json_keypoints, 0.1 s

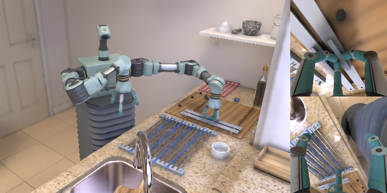R 334 -18 442, 0 0 -100, -80 60 0, 142, tips 0 -82 147, 71 41 147, -71 41 147. L 458 533 273, 1 -2 -100, -39 92 -2, 8, tips 0 17 132, 8 -7 129, -5 -7 131. Base. Camera 1557 -613 1128, -78 47 -42, 50 86 2
{"right": {"points": [334.4, -17.9, 562.2, 399.0, -66.5, 442.1, 269.1, 30.4, 442.3], "thumb": [0.0, -81.8, 146.7], "index": [70.7, 40.8, 146.7], "middle": [-70.7, 40.8, 146.7]}, "left": {"points": [457.2, 535.4, 393.1, 452.3, 546.5, 272.9, 463.3, 520.5, 273.3], "thumb": [0.0, 16.9, 132.0], "index": [7.8, -7.1, 129.4], "middle": [-5.4, -6.9, 130.6]}, "base": [0.0, 0.0, 0.000]}

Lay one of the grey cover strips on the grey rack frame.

{"right": {"points": [334.3, -17.9, 562.2, 398.9, -66.5, 442.1, 268.9, 30.4, 442.3], "index": [70.7, 40.8, 146.8]}, "left": {"points": [454.9, 530.4, 418.0, 451.7, 537.6, 297.8, 459.5, 519.2, 298.2], "thumb": [0.0, 6.0, 126.2], "index": [2.8, -0.1, 125.4], "middle": [1.7, 2.6, 123.4]}, "base": [0.1, 0.0, 0.000]}
